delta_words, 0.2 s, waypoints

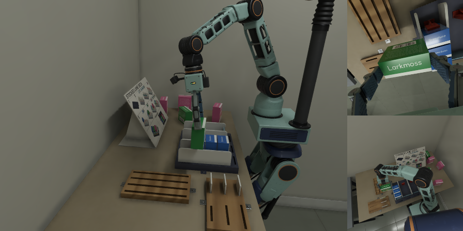R 104 350 870, 15 98 -15, 19 12 97, 107. Base. Camera 570, 1 35 94, 100 -2 0

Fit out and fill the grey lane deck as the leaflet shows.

R right 8 up 1 near 1 tipnear 1 ccw 4 close 5 B501500500
